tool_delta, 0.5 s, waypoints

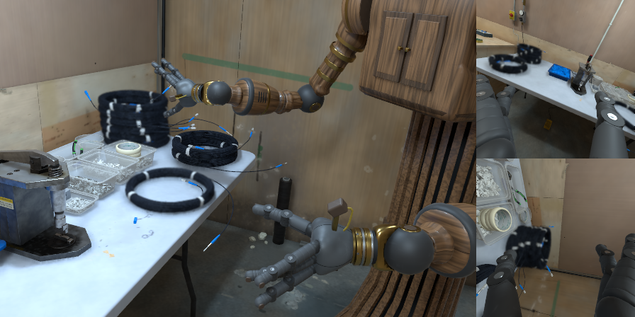R -230 320 1380, -82 17 54, -22 -98 -1, 126, tips 0 -76 145, 23 103 129, 0 74 147, -23 103 129. L 61 364 574, -99 7 11, 9 -22 97, 126, tips 0 76 145, 23 -102 130, 0 -74 147, -23 -102 130. Camera 1381, 3 36 93, 100 -7 0

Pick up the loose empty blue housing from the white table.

R616435459564524489500t500500500i500499500m500500500r500499500 L500500500500500500500t500500500i500499499r500499499
